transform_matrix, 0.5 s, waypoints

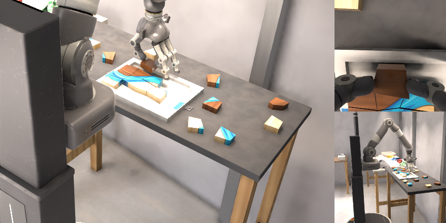R 560 74 59, 2 1 -100, -4 -100 -1, 43, tips 0 -34 159, 30 96 176, 0 33 161, -30 95 176. Base. Camera -679 -729 926, 70 40 -59, 55 -83 9
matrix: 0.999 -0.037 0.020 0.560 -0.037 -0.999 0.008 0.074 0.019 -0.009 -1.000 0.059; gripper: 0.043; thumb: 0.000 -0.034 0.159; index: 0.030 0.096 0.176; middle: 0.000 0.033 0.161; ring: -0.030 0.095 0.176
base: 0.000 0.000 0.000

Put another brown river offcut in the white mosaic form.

matrix: 0.999 -0.038 0.023 0.556 -0.038 -0.999 0.016 0.073 0.023 -0.016 -1.000 0.044; gripper: 0.029; thumb: 0.000 -0.026 0.156; middle: 0.000 0.021 0.156
